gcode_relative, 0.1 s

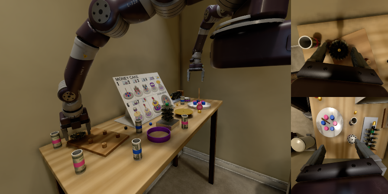R 405 -462 987, -3 24 -97, 99 16 1, 94. L 609 377 840, 41 -14 -90, -31 -95 1, 76. Base. Camera 26 567 1097, 65 -73 -21, -76 -65 -7

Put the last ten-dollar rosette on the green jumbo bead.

T2 G91 G1 X0.3 Y0.0 Z-1.4
